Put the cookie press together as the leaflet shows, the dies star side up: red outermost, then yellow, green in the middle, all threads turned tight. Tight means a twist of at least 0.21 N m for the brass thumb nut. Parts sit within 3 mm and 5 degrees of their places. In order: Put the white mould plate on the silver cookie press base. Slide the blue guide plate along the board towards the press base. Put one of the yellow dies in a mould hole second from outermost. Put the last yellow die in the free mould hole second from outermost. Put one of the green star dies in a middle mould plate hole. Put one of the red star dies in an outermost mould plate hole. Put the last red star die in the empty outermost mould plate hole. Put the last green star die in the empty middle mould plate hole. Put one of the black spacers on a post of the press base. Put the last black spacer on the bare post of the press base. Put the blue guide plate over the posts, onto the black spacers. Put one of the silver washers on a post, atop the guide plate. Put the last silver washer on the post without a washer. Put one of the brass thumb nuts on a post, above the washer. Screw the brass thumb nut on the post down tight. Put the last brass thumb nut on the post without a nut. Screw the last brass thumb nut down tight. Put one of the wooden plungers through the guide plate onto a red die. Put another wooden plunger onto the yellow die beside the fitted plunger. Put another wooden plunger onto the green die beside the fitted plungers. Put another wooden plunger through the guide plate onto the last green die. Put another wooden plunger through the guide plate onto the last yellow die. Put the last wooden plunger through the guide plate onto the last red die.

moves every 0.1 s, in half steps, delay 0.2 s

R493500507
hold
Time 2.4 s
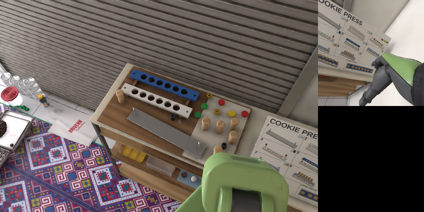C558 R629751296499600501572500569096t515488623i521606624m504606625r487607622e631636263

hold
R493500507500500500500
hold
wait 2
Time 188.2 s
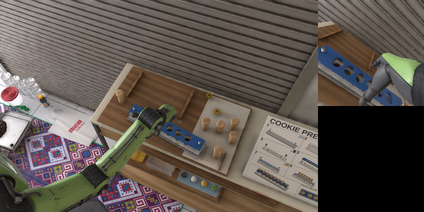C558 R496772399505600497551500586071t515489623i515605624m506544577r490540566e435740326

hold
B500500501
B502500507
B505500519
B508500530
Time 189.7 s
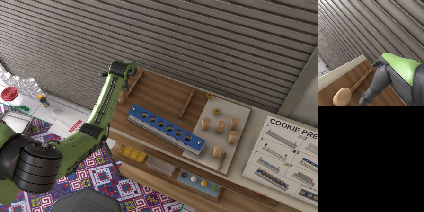C558 R451772461505600499509500600071t515488623i515605624m506544575r490540566e428739366

B514501554
B511501545
B508501535
R500500497 B505501524
R502500496500500500500 B502501513
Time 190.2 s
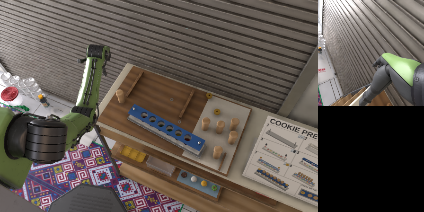C558 R421772482505600500488501599071t515488623i515605624m506544575r490540566e418739386

R503502497
hold
hold
hold
hold
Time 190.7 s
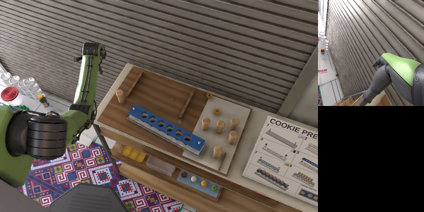C558 R417772483506600500485501599071t515488623i515605624m506544575r490540566e415740389

hold
hold
R522496492498508501500t500502501i500498501 B500500500
R546494486495518504500t500510501i500489501
R568512479493526503500t500512501i500488501
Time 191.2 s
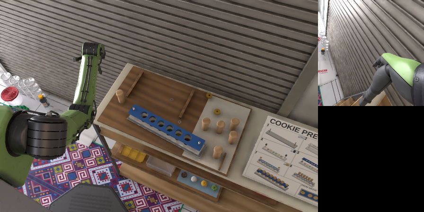C558 R417772483505600500486501599071t515488623i515605624m506544575r490540566e415740389

R583532472493532503500t500513501i500488498
R589542467493536503500i500488488
R590540466495536504500i501487483
R591538463497536503500t500500497i501490486
R592534461496536501500t500504493i501490494
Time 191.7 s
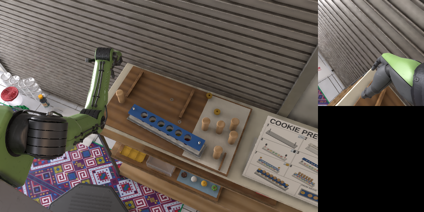C558 R437778476501600493514507599044t515504626i515583618m506544575r490540566e425742385

R591532460496536501500t500510485i501490498
R591530460498536501500t500511484i500495500
R591526457502536499500t501510488i501496500
R593520456502536499500t501509495i500498500
R592518454500536497500t501508499i500499500
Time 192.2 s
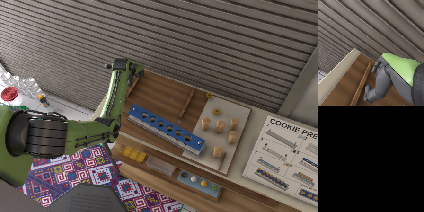C558 R462786465496600491547509588026t516515609i517570608m506544575r490540566e439745376

R592514451502536496500t500502499i501495498m500500499r500500499
R592510451503534495500t500499500i500499500m500500499r500501500
R590506453503534495500t501503500m501500500
R586504454506532495500m500500501r500500501
R582504455506530495500t500503499i500497499m500500499r500500499
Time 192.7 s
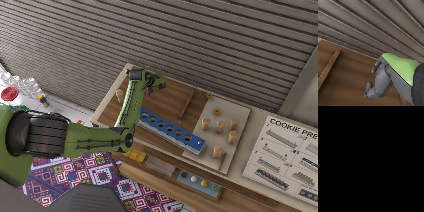C558 R487790452497600495574506567018t516522607i518566607m506544574r490540566e453745366

R564506464506522495500t500501500i500501500m499500500r500499500
R542512476503512495500i500501500
R520510489m500500501
R505504496500502500500
Rr500501500
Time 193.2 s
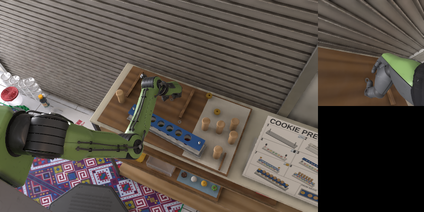C558 R504791443500600500586500551015t517526607i517567608m506543574r490540566e462743359

hold
hold
hold
R498504501
R497504503
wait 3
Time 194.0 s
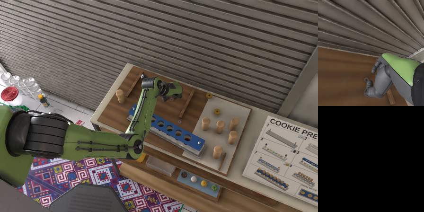C558 R504791443500600500586500550015t517526607i517568608m506543574r490541566e463742358

R498514501500498500500
R497524500500494500500
R497528500500494500500
R498528501500496500500
R498526501500496500500
R498522501500496500500
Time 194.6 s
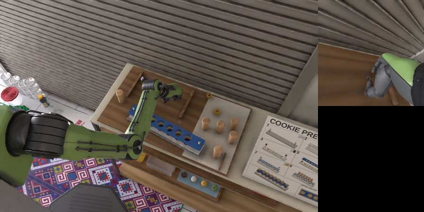C558 R504795443500600500585500553015t517526607i517568608m506543574r490541566e462743358

R498514501
hold
hold
Rt500505500i500496501
hold
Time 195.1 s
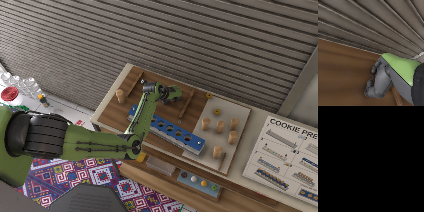C558 R504798443500600500584500555015t517526606i517567607m506543574r490541566e461743359

Ri501496501
R499510498i501495500
hold
Rt500502500i500495500
Ri500496500
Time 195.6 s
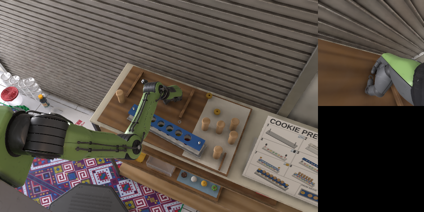C558 R504798443500600501584500555008t517531606i518563607m506543574r490541566e461743359

Rt500503500i500496501
Rt501503500i501496501
Rt501503500i501495500
Rt501500500i500499500
Rt500501499i500498499m500500499r500500499
Rt500502498i500497498m500500497r500500497
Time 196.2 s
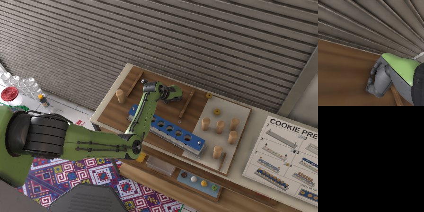C558 R504798443500600501584499555003t518534607i519560608m506543574r490541566e461743359

hold
Rm500500497r500500497
Rm500500497r500500497
Rm500500497
Rm500500497r500501497
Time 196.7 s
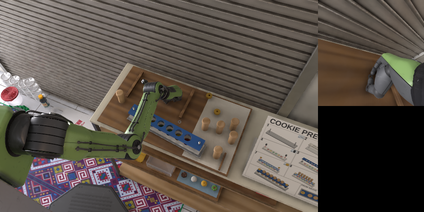C558 R504798443500600501584500555003t518534606i518559607m506543571r490541562e461743359

hold
R496506498
R496498498
R496490498500502500500
R492484499500502500500
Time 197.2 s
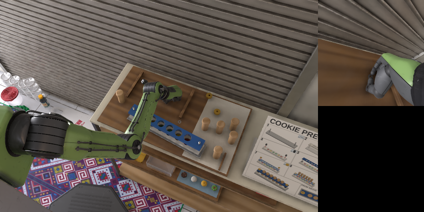C558 R504798443500600500584500555003t518534606i518559607m506544567r490542559e461743358

R477478498i500498500
R461468493499496498500r500500501
R440460487499490498500i500497499
R423458478499486498500t500502500m500500501
R415458468500484500500
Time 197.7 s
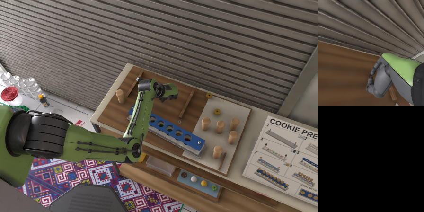C558 R498791441501600500583500556003t518534606i518559608m506543567r490542559e461744355

R414458464500484500500
R415458458498486501500
R417456454500486503500
R421462450500486503500t500503498i500496498m500501499
R425470445500484503500r500500499
